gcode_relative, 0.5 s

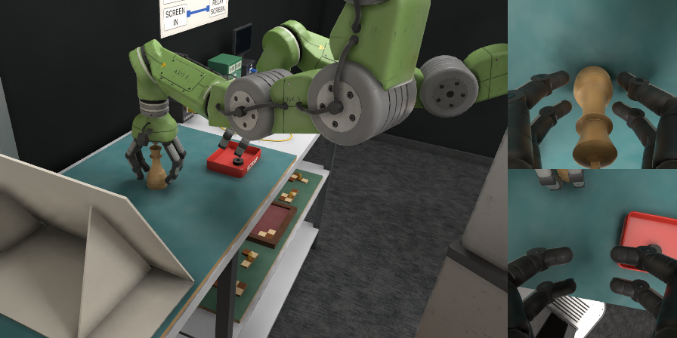R 438 115 923, 29 24 -92, 64 -77 0, 34, tips 18 -25 131, 18 25 131, -18 25 131, -18 -25 130. L 538 249 846, 1 0 -100, 73 68 1, 48, tips 19 32 147, 18 -32 147, -18 -31 147, -18 31 147. Base. Camera -225 635 1352, 65 -58 -50, -63 -77 7

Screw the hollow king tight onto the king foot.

T1 G91 G1 X0.0 Y0.0 Z0.0 A0.0 B0.0 C0.0 S33.8
T2 G91 G1 X-0.6 Y-0.8 Z55.5 A0.7 B0.2 C-7.1 S44.5
T2 M100 (thumb) -0.1 -1.1 0.2
T2 M100 (index) 0.0 0.9 -0.2
T2 M100 (ring) 0.0 -1.6 -0.2
